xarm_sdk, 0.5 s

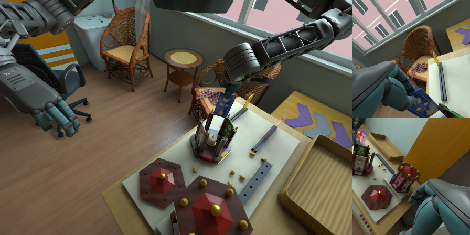R 571 -339 1146, 0 0 -100, 50 87 0, 63, tips 15 8 124, 23 86 125, 6 86 126, -10 40 66. L 338 150 1063, -6 2 -100, 93 -35 -6, 0, tips 15 -41 124, 23 -54 125, 6 -54 125, -10 -43 56. Base. Camera 820 -97 1438, -68 7 -73, 3 100 7
right.set_servo_cartesian([571.4, -338.9, 1145.5, 180.0, -0.1, 150.1])
right.set_gripper_position(557)
right.move_thumb(15.2, 8.0, 124.1)
right.move_index(23.4, 85.6, 125.5)
right.move_middle(6.0, 86.2, 125.5)
right.move_ring(-9.9, 39.9, 65.9)
left.set_servo_cartesian([337.7, 149.7, 1063.0, -176.6, 0.3, 69.3])
left.set_gripper_position(0)
left.move_thumb(15.3, -41.3, 124.2)
left.move_index(22.6, -54.3, 125.2)
left.move_middle(6.2, -54.0, 124.9)
left.move_ring(-10.4, -43.1, 56.0)
base.move(0.0, 0.0, 0.0)

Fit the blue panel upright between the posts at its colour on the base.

right.set_gripper_position(553)
right.move_thumb(14.5, 8.2, 124.0)
right.move_index(23.3, 85.8, 125.5)
right.move_middle(5.9, 86.0, 125.5)
right.move_ring(-9.9, 39.9, 66.0)
left.set_servo_cartesian([336.7, 149.7, 1015.8, -176.6, 0.4, 69.3])
left.set_gripper_position(2)
left.move_thumb(17.3, -58.3, 118.2)
left.move_index(21.9, -45.7, 121.5)
left.move_middle(5.4, -46.4, 121.2)
base.move(-0.1, -0.1, 0.0)
